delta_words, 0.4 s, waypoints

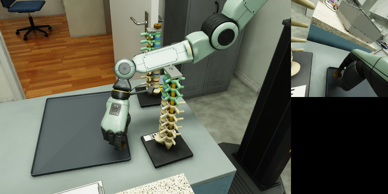R -85 632 564, 0 100 0, -28 0 -96, 10, tips 20 36 148, 20 77 150, 9 52 80, -13 50 71. Base. Camera 686, 0 60 80, 100 0 0

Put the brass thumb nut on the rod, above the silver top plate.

R up 3 tipaway 0 close 10t502514495i503484495m500501497r500501496 B500500500
